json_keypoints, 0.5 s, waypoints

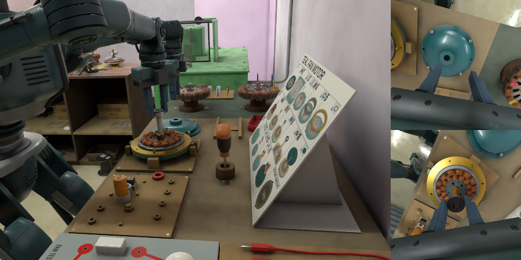R 385 53 131, 0 0 -100, 69 72 0, 33. L 387 275 116, 0 0 -100, 0 100 0, 54. Base. Camera 616 -746 386, -15 92 -36, 99 14 -5
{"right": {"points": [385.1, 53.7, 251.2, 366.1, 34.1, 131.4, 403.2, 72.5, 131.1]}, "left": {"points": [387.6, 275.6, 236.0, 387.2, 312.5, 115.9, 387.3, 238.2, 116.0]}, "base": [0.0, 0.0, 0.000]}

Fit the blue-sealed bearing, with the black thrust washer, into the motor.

{"right": {"points": [385.1, 53.7, 241.1, 377.3, 45.6, 121.2, 392.1, 61.0, 121.1]}}
